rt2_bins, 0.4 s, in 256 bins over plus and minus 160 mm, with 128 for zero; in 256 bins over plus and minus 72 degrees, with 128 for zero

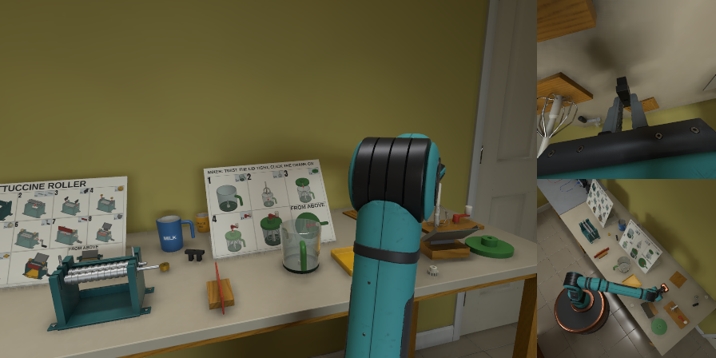R 504 -653 77, 53 -24 -82, 41 91 0, 15. Base. Camera -181 274 472, 84 -49 -23, -51 -86 -3

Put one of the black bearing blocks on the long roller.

0 135 189 171 123 127 128 254 128 128 128
